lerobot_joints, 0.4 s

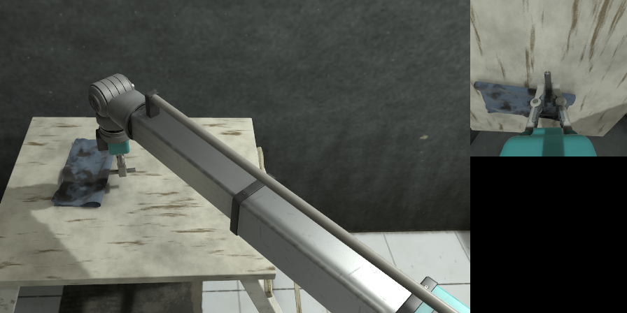R joints -41 245 245 0 -90 122, 787 629 772, 0 -1 -100, -99 -16 0, 8. Torso joints 467. Camera 5 486 1524, 73 -10 -67, -7 -100 6
{"j1.pos": -40.5, "j2.pos": 244.8, "j3.pos": 244.8, "j4.pos": -0.3, "j5.pos": -90.3, "j6.pos": 121.5, "grip.pos": 12, "t1.pos": 467.2}

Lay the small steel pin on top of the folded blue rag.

{"j1.pos": -42.2, "j2.pos": 282.5, "j3.pos": 282.5, "j4.pos": -0.2, "j5.pos": -90.2, "j6.pos": 123.2, "grip.pos": 0, "t1.pos": 467.8}
